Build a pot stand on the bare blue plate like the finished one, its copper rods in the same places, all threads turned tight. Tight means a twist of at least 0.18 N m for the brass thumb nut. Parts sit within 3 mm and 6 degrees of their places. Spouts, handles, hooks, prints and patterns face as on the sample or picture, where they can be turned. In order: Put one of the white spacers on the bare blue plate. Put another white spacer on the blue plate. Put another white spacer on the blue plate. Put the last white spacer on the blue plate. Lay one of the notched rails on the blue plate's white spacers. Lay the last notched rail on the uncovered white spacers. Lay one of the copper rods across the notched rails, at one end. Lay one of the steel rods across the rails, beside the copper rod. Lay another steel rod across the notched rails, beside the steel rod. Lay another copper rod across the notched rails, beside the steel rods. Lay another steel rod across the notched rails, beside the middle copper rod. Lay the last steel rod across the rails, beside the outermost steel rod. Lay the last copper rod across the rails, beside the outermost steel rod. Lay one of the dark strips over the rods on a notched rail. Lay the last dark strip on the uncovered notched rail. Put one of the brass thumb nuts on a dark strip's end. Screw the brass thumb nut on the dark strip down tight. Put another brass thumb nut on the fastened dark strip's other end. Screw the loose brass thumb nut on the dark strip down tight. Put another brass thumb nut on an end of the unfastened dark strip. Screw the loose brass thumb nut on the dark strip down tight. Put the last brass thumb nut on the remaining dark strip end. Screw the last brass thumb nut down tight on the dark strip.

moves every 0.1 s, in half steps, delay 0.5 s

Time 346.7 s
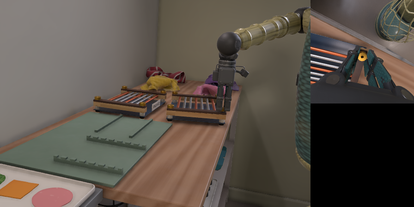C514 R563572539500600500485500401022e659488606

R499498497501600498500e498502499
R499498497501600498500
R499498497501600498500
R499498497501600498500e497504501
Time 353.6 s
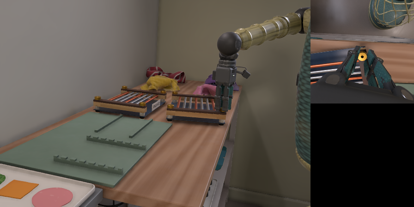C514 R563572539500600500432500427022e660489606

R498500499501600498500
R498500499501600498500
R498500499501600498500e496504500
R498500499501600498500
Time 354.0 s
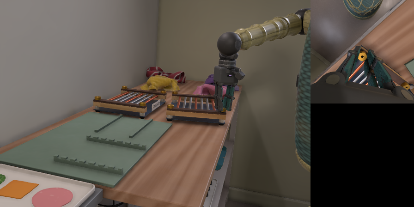C514 R563572539500600500400500495022e660490606

R498500499501600498500
R498500499501600498500
R498500499501600498500e497504503
R498500499500600500500
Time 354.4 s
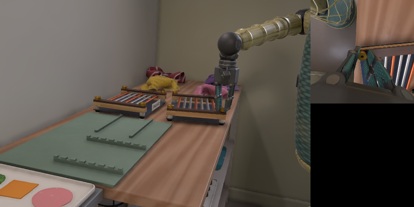C514 R563572539499600500424500565022e660490606

R498500499500600500500
R498500499500600500500
R498500499500602500500e503506499
R498500499500600500500
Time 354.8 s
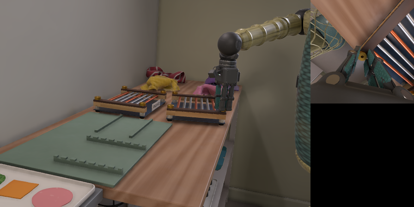C514 R563572539500600500490500600022e660491606

R500500500500600500500
R498500499500600500500e500506500
R498500499500600500500
R500500500500600500500
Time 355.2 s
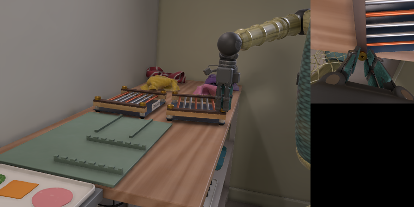C514 R563572539500600500562500578022e660491606

R500500500501600498500
R500500500500600500510e500502500
R500500500500570500500
hold
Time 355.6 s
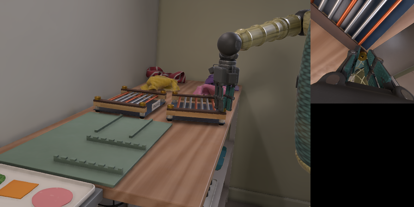C514 R563572539500600500599500514022e660492606

R499502497501476498500
R499500497500430500500e498504499
R501498498500406500500
R501498498500400500500
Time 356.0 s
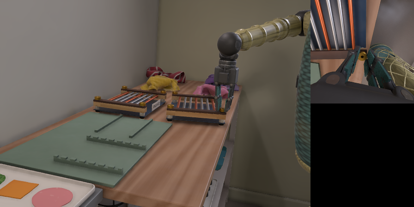C514 R563572539499600500583501444031e660492606

R498498499500400500500
R498500499500400500500e498502499
R500500500500400500500
R502500501500400500500
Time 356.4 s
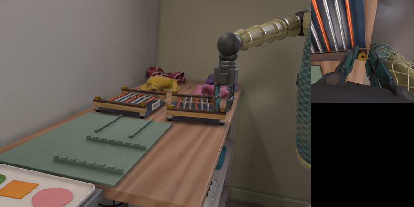C514 R562573539500600500595500470032e660492606

R501500498500400500500
R499500497500400500500e497498501
R498498499500400500500
R500500500500400500500e500502500
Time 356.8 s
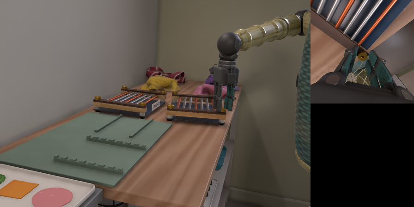C514 R562573539500600500590500544032e660491606

R501502498500400500500
R501500498500400500500
R501498498500400500500
R499498497500400500500e500502500
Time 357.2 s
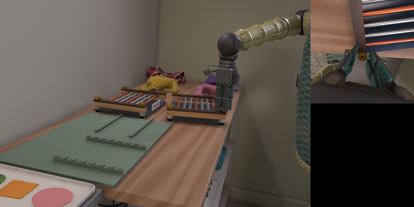C514 R562572539500600500534500594032e660490606

R498500499500400500500
R500500500500400500500
R500498500500400500500
R501500498500400500500e500502500
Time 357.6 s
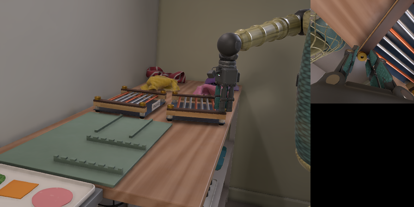C514 R563573539500600500460500591032e659490606

R498500499500400500500
R500500500498400499500
R500498500498400499500
R499498497499400502500e502500501
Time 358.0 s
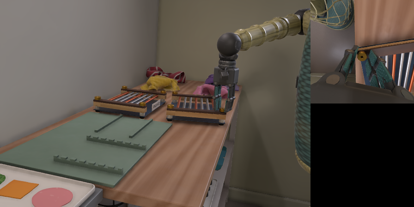C514 R563573539500600500407500538032e659489606

R499500497499400502500
R500502500500400500500e500504500
R500500500500400500500
R501498498500420500483
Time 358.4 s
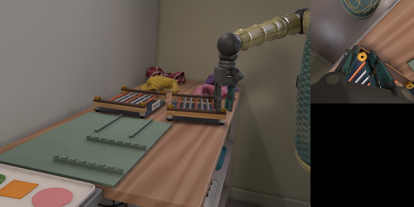C514 R563573539500600500407500463032e659489606

R499498497500458500500
hold
hold
hold
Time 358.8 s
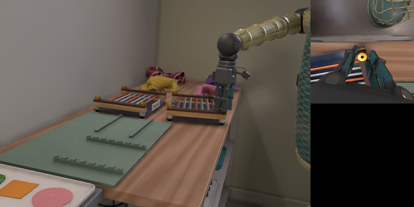C514 R563573539500600500458500409032e659489606

hold
R500500500500544500490
R500500500500586500500e504506500
R500500500500600500500
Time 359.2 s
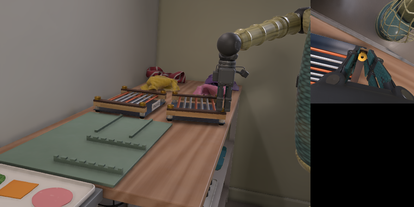C514 R563573539500600500485500401022e659489606

R498500499500600500500
R498500499500598500500e500504500
R498500499500600500500
R498500499501600498500
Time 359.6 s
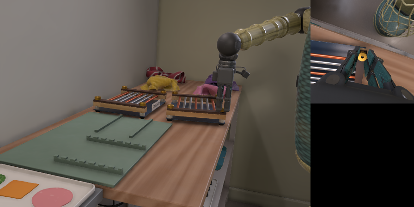C514 R563573539500600500455500411022e659489606

R500500500501600498500e498504499
R500500500501600498500
R500500500501600498500
R500500500501600498500e496504500
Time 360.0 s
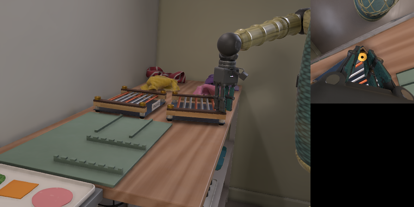C514 R563573539500600500406500467022e660490606

R498500499501600498500
R500500500501600498500
R500500500501600498500
R500500500501600498500e497504501
